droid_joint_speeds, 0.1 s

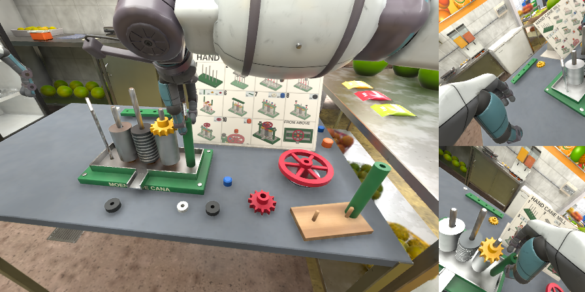R joints 144 16 -87 110 68 -94 91, 680 150 167, 2 -3 -100, 100 2 2, 30, tips 21 33 153, 34 83 154, 9 83 155. L joints -18 92 79 98 97 -75 -5, 673 602 214, 1 0 -100, -97 26 -1, 62, tips 21 -17 153, 34 -99 155, 9 -99 154. Torso joints 234. Base. Head 7 36. Camera 279 11 395, 80 11 -59, 13 -99 0

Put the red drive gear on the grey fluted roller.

[0.03, 0.00, 0.04, -0.03, 0.04, -0.02, -0.04, 0.74, 0.000, -0.021, 0.000, -0.002, 0.012, 0.005, 0.000, 0.021, 0.000, 0.00, 0.00, 0.00, 0.00, 0.00, 0.00, 0.00, 0.48, 0.000, 0.000, 0.000, 0.000, 0.000, 0.000, 0.000, 0.000, 0.000, -0.001, 0.000, 0.000, 0.00, 0.00, 0.00]
